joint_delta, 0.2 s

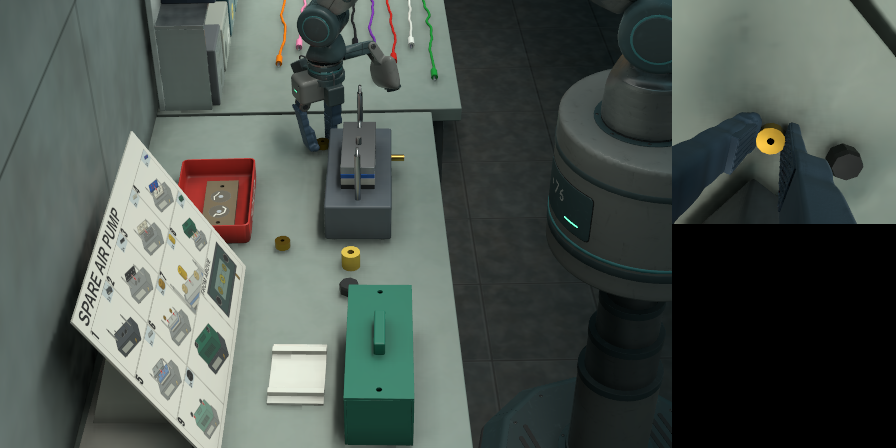R joints 37 51 99 0 30 -136, 481 -342 13, 0 0 -100, -99 -15 0, 23. Torso joints 264. Camera 965 1348 1146, -22 -77 -60, -95 30 -2

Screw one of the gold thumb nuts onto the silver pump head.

R500500500500500500477
